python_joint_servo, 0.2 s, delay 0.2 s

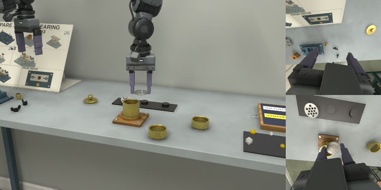R joints 71 38 -122 90 -46 -15 108, 406 -249 103, 0 0 -100, 55 -84 0, 45. L joints -18 -3 1 121 -13 -104 11, 324 220 202, 0 0 -100, 0 -100 0, 94. Torso joints 687. Base. Camera -388 -778 415, 79 52 -33, 55 -84 1
right.servo_j([1.247, 0.660, -2.125, 1.569, -0.810, -0.255, 1.876])
right.gripper.move(0.045)
left.servo_j([-0.309, -0.060, 0.009, 2.112, -0.230, -1.808, 0.196])
left.gripper.move(0.094)
torso.move(0.687)
base.move(0.000, 0.000, 0.000)

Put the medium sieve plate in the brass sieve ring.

right.servo_j([1.215, 0.654, -2.169, 1.641, -0.764, -0.333, 1.848])
right.gripper.move(0.043)
left.servo_j([-0.308, -0.058, 0.008, 2.109, -0.230, -1.806, 0.198])
torso.move(0.688)
